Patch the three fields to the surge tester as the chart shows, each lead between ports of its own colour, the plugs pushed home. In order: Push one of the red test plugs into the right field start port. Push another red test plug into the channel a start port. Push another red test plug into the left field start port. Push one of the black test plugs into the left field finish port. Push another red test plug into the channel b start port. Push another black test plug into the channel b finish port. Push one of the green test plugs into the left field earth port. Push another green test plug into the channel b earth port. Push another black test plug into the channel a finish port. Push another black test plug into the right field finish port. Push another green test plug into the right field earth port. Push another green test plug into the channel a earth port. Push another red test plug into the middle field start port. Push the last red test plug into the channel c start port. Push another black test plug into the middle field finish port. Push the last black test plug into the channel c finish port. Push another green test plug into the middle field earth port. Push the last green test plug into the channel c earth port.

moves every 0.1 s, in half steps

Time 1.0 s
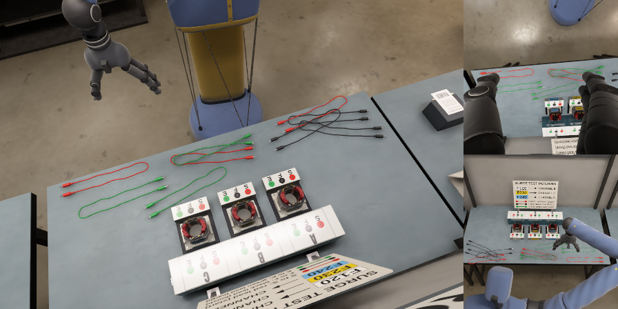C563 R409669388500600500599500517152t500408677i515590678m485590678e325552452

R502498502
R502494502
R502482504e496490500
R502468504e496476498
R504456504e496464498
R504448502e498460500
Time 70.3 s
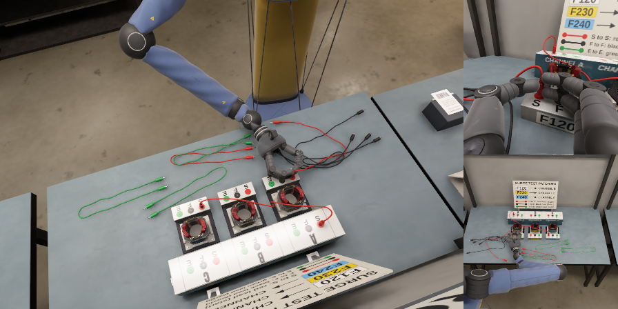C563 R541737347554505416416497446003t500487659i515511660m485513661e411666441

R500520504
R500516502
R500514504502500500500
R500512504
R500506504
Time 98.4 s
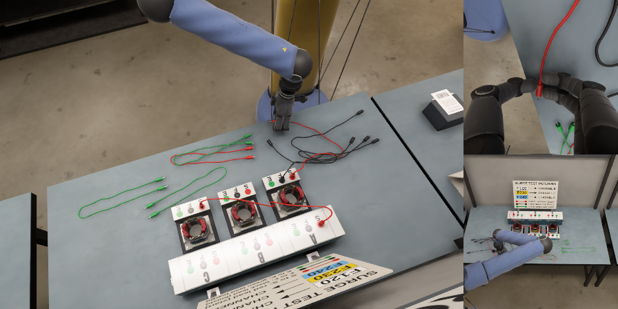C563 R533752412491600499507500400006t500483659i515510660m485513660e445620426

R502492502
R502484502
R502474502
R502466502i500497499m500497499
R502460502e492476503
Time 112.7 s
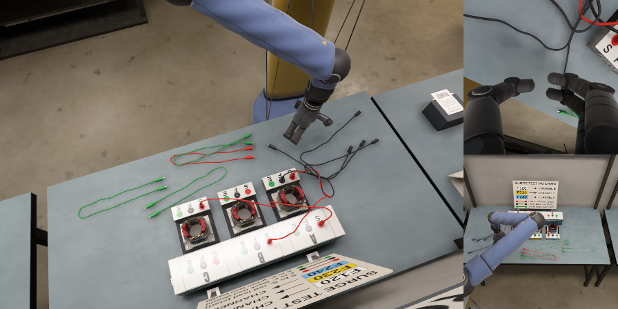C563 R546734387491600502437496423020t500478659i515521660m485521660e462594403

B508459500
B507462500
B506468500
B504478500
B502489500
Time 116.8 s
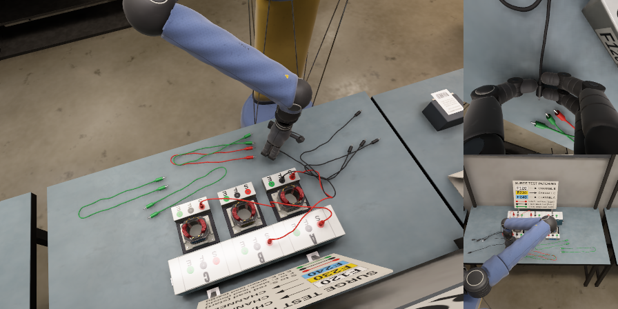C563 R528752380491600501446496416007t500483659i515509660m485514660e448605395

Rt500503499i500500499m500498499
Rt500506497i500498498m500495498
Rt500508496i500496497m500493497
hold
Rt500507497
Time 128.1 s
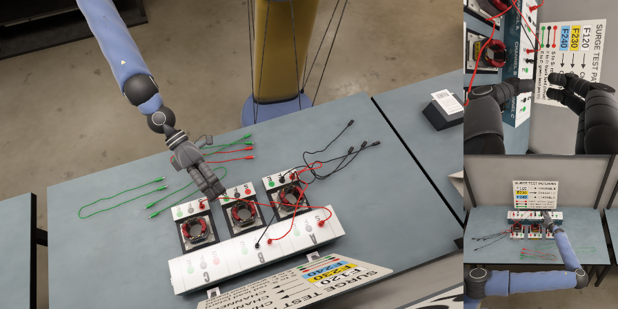C563 R480695314557548433526412459020t500478659i515521660m485521660e380621463

R510544603469444586500
R515548612471440582500
R520552618473436578500
R524554620476430574500
R526554623478426570500
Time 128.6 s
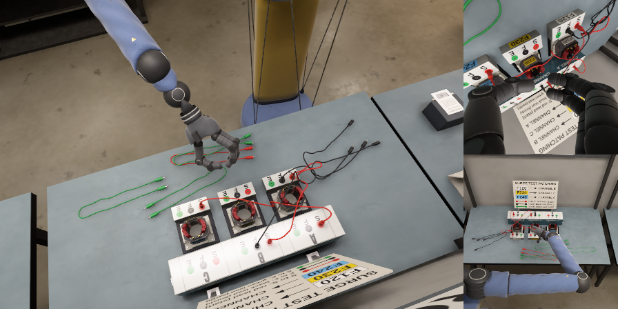C563 R483709345548571448587453517020t500478659i515521660m485521660e376615470

R530554623480422567500
R532554621483418563500e503494490
R532554617483416561500
R533552609485412559500
R532554601487410555500
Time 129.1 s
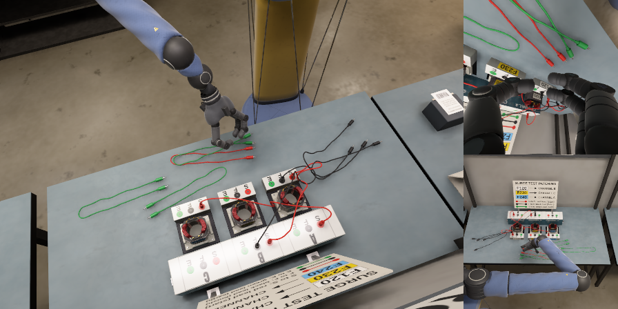C563 R491724376536587467556509582020t500478659i515521660m485521660e377615468

R529552587490408551500
R528552575492406551500
R521554558494410550500e545522421
R519556542498416546500
R514550523499430538500
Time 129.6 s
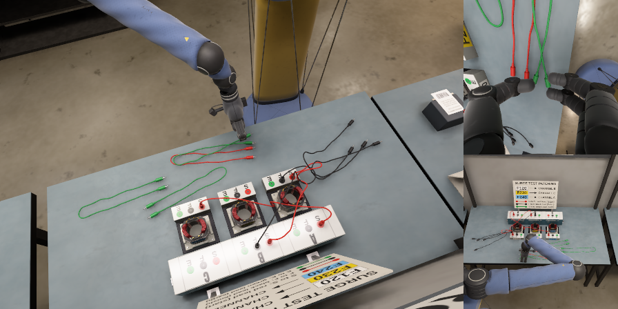C563 R495740392516597482470522593020t500478659i515521660m485521660e386620452

R509540513502450528500
R505524506503470516500
R504510502501488508500
hold
hold
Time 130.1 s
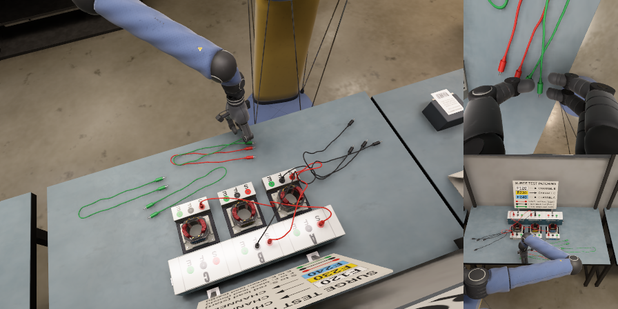C563 R495745393509598485451518585020t500478659i515521660m485521660e392624443

hold
R504504474
R504510450
R503514462
R501516486
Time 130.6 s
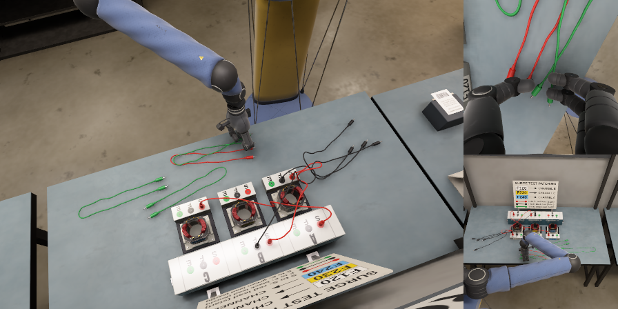C563 R496748386508599485451517586020t500478659i515521660m485521660e395625440

R500510502
R502504504
R507500507
R513500509e504498494
R519498512
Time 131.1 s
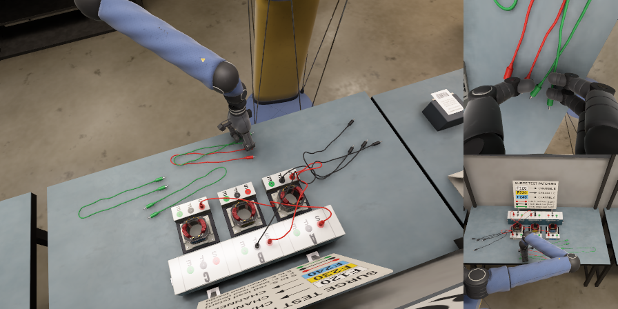C563 R497749387508598485451518586020t500478659i515521660m485521660e396626439

R525496514
R527498516
R523498516
R517498511
R513496507
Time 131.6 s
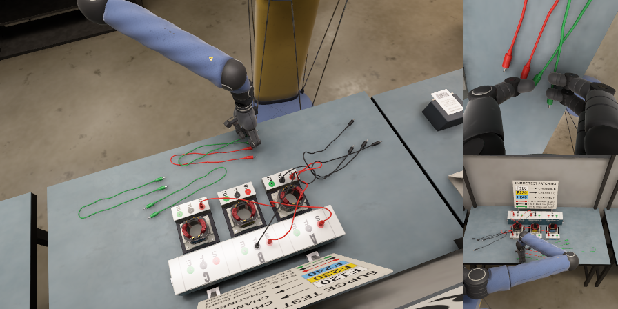C563 R502749390508598485451517586020t500478659i515521660m485521660e398627436

R508486505
R504472504
R502456504498498498500
R503450508500496498500
R510470529520488504500
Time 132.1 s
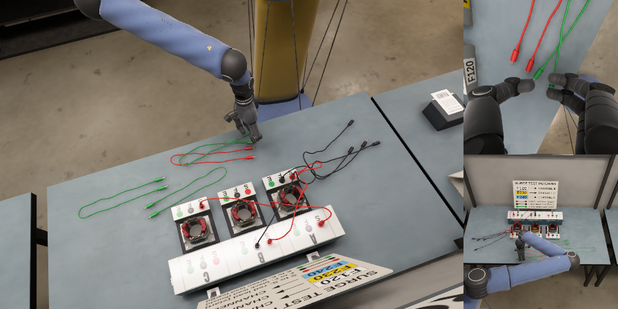C563 R503740392510599486450517585020t500478659i515521660m485521660e397624437

R520500546539482509500
R517524534533488511500e551508444
R509530513519496508500
R500520504508500505500
hold
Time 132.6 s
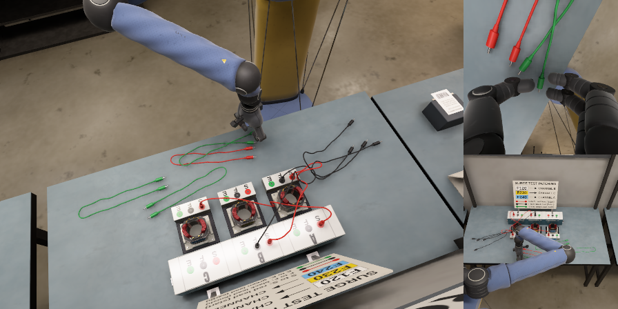C563 R505746398504600507443497582020t500478659i515521660m485521660e406626427

hold
hold
R504510504500504500500t500502500i500497500m500497500
R503522506498508498500t500501499i500498499m500498499
R501524506498506498500t500502500i500497500m500498500
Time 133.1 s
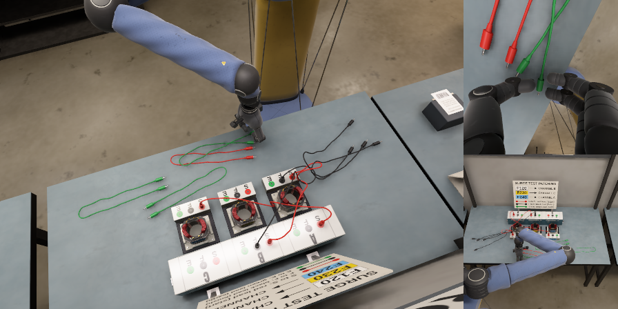C563 R506749398505600506446498584017t500480658i515519660m485519660e406627427

R500518504t500502499i500498499m500498499
R502514502t500501500i500499500m500499500
R502508502t500502499i500498499m500498499
R502502502t500500501i500500501m500500501
hold
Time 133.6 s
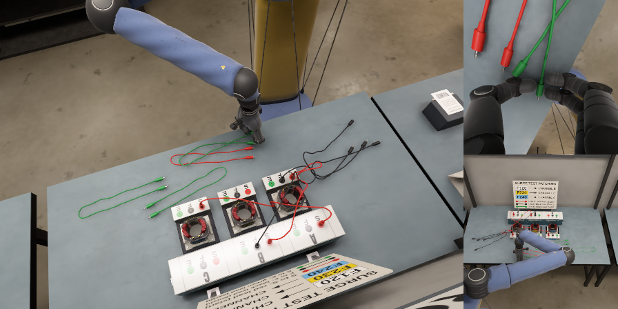C563 R506752398505600506446498584014t500481658i515517659m485518660e406629428

Rt500503501i500497501m500497501
Rt500505500i500496501m500495500
Ri500495501m500495500
Rt500504500i500495501m500495500
Rt500499500i500495501m500500499
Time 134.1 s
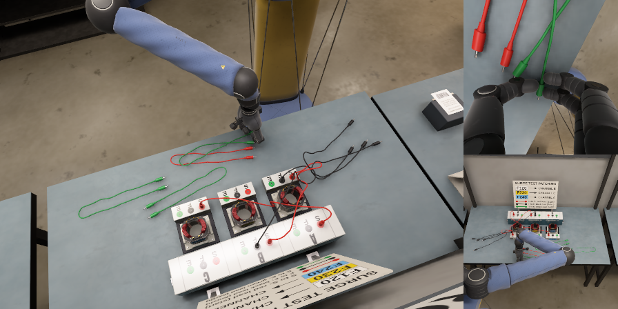C563 R505752399505600506446498584006t500485659i515513660m485514661e406629428

Rt500501499i500499500m500498499
Rt500504497i500497498m500495497
Rt500508496i500495497m500493497
R502498502t500508496m500493497
R502492502
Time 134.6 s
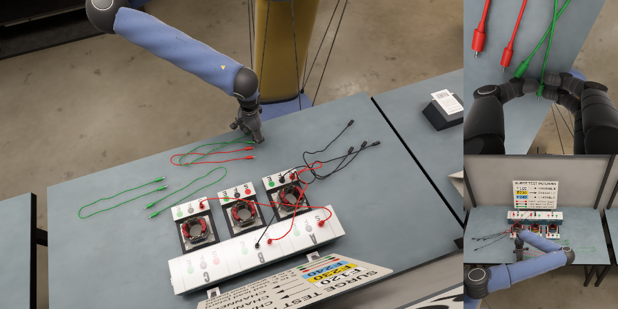C563 R505752398505600506446498584004t500486658i515512660m485512660e406629428

R502484502
R502472502i500494497
R502464502
R502460502
R502462502
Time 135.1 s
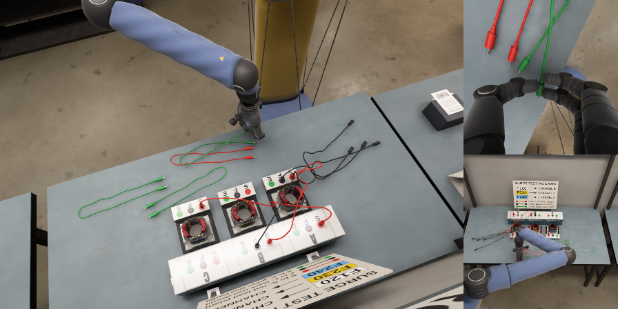C563 R505744398506600505446498584004t500486658i515512660m485512660e405626429

R502474502
hold
hold
hold
R502470502497522492500t500508495i500493496m500492496
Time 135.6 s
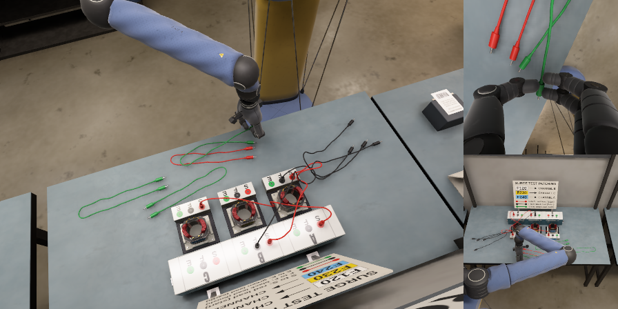C563 R506742398506600505448499585004t500486658i515512660m485512660e404625429

R502440502492544481500e438474565
R498418500488564471500e414462599
R498410496489580463500e408466621
R501408488496588455500e413470629
R503414482500590452500e425468624
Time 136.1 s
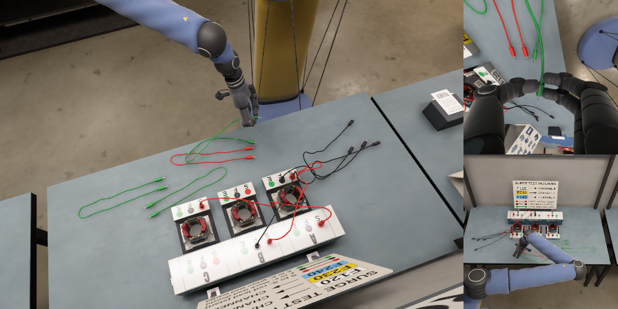C563 R506720396533593484516511598004t500486658i515512660m485512660e385617453

R506424472506590448500
R509432469511588445500
R509440461515586441500
R509448459519582439500
R512460453525580436500
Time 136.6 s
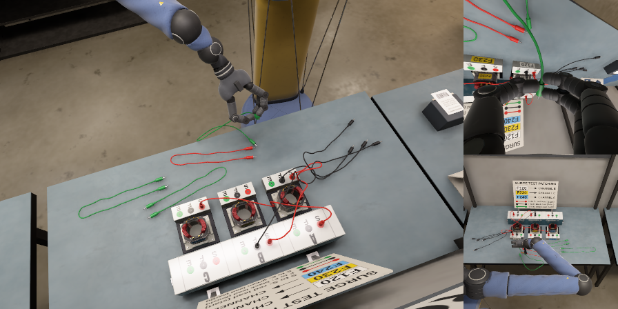C563 R508705386552577463576478561004t500486658i515512660m485512660e374612474

R514470447530578432500
R515480443532574428500
R515490441534570427500
R515500441536566425500
R517510439539562423500e510530481
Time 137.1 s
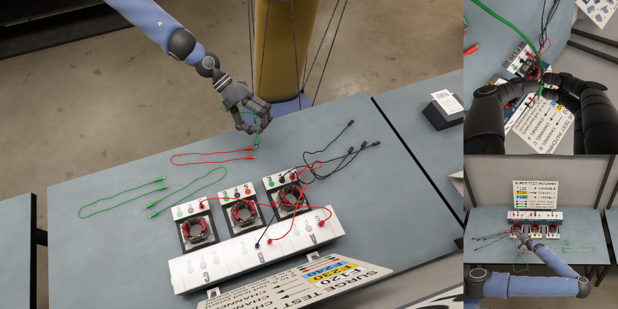C563 R512700370563555444561421491003t500486658i515512659m485512660e374616477

R517522437541558419500e517538467
R519530437541556417500
R521540442541552417500
R521550444541548415500
R523560446541546411500
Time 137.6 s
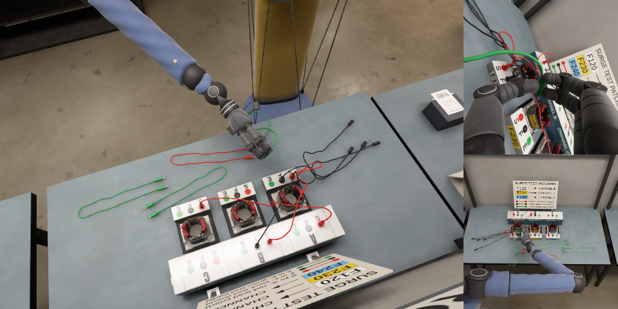C563 R518711351564529428469424442003t500486658i515512659m485512660e381631466

R522570450541542411500
R524574456537538415500e559612465
R521576464533534420500e563612471
R518564475523526438500e554596482
R513552487516518457500
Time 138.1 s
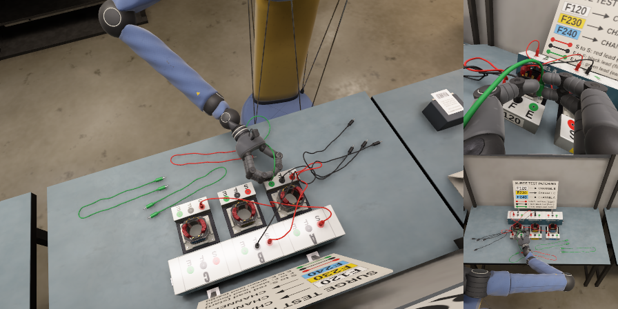C563 R522729340555511417419484444003t500486658i515512659m485512660e395658458

R506526495508510477500
R504510502
hold
R504498502
hold
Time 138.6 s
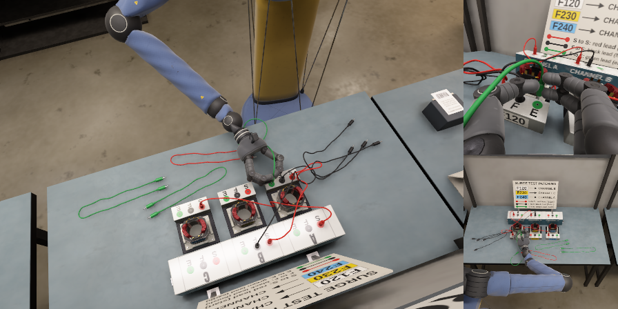C563 R523731340554510416417491446003t500486658i515512659m485512660e398663458

hold
hold
R502506502t500510494i500492496m500491495
R500516502498500498500t500513492i500489495m500488494
R500514502i500489494
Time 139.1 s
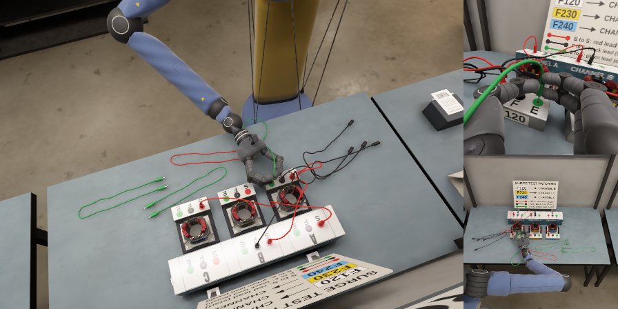C563 R523734340554509416417491446003t500486658i515511659m485512660e398664458

R502508500t500514491i500489494m500487493
R502506502i500489494
R502506502
R500506502
R500508502
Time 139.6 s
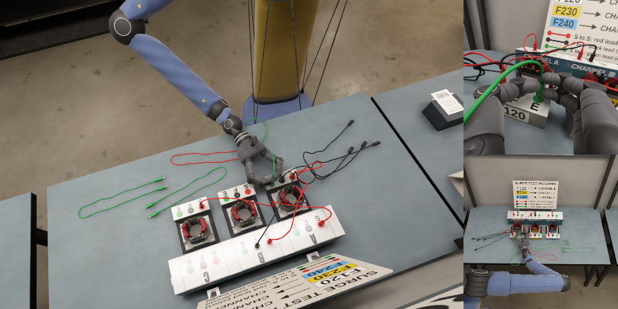C563 R523736340554508416416491446003t500486658i515511659m485512660e399666458

R502512504
R502516504
R500516502
R500518502
R502520504
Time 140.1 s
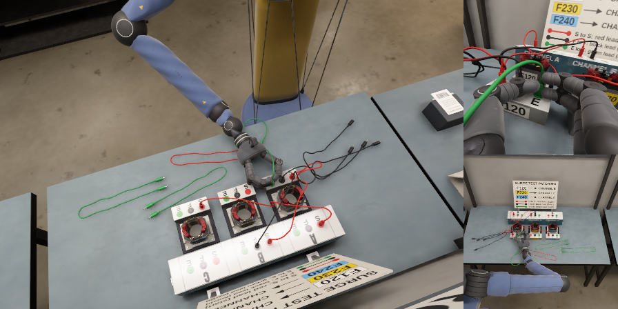C563 R523739340554508416416491446003t500487658i515511659m485512660e400668458

R502516502e506504495
hold
R502512502
R502508504
R500502504
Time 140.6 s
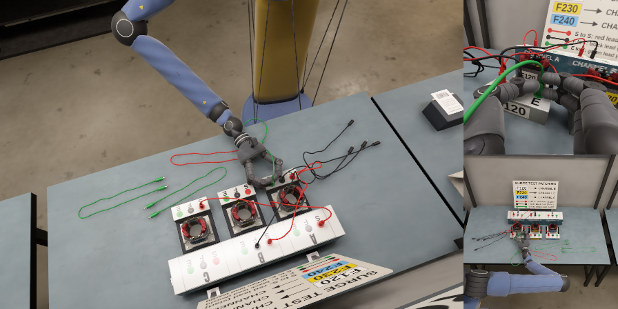C563 R522739340554508416416491446003t500486658i515511659m485512660e401668458

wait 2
Rt500512492i500491495m500489494
Rt500504496i500498498m500497497
Rt500495499i500506500m500506499
Rt500492500i500509500m500509500
Rt500491502i500510501m500509501
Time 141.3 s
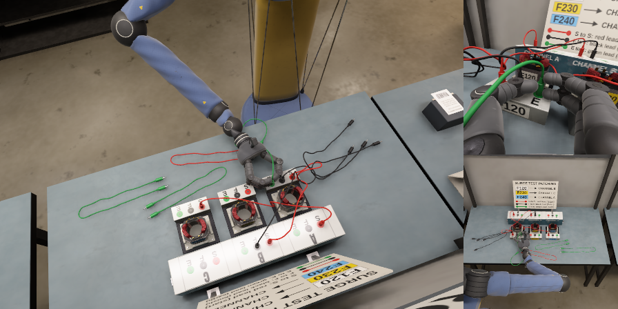C563 R522739340554508416416491446007t500484657i515514659m485514659e401667458

Rt500494502i500506501m500509502
R502500502t500498501i500502501m500507502
Rm500506501
R500498506m500505501
R495492512t500501500
